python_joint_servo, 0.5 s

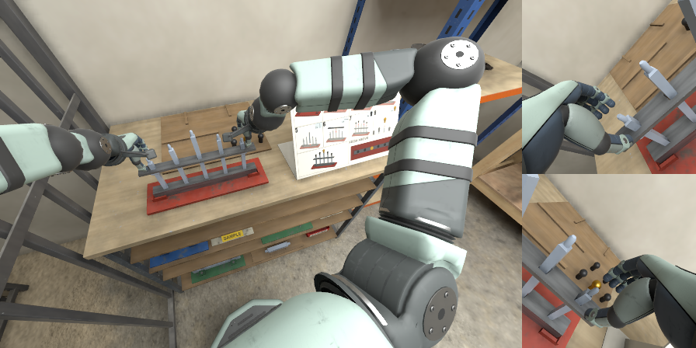R joints 138 43 54 118 63 16 -9, 534 -225 179, 17 3 -99, 97 -20 16, 45, tips 13 10 105, 17 68 105, 3 68 105, -10 68 102. L joints 147 -5 18 100 6 -1 2, 592 49 177, 14 -8 -99, -97 20 -15, 46, tips 13 -10 104, 18 -68 105, 3 -68 105, -11 -68 102. Torso joints 698. Base. Head -30 52. Camera 119 -39 574, 54 -31 -78, -50 -86 0
right.servo_j([2.404, 0.758, 0.943, 2.059, 1.105, 0.284, -0.149])
right.gripper.move(0.045)
right.move_thumb(0.013, 0.010, 0.105)
right.move_index(0.017, 0.068, 0.105)
right.move_middle(0.003, 0.068, 0.105)
right.move_ring(-0.010, 0.068, 0.102)
left.servo_j([2.571, -0.083, 0.319, 1.740, 0.105, -0.025, 0.027])
left.gripper.move(0.046)
left.move_thumb(0.013, -0.010, 0.104)
left.move_index(0.018, -0.068, 0.105)
left.move_middle(0.003, -0.068, 0.105)
left.move_ring(-0.011, -0.068, 0.102)
torso.move(0.698)
base.move(0.000, 0.000, 0.000)
head.move(-0.527, 0.899)

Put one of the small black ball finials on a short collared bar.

right.servo_j([2.302, 0.865, 0.925, 1.735, 0.844, 0.073, -0.525])
right.gripper.move(0.031)
right.move_thumb(0.013, 0.023, 0.103)
right.move_index(0.017, 0.060, 0.104)
right.move_middle(0.003, 0.064, 0.104)
right.move_ring(-0.010, 0.065, 0.102)
left.servo_j([2.570, 0.021, 0.230, 1.524, 0.040, -0.261, -0.096])
left.move_ring(-0.011, -0.069, 0.102)
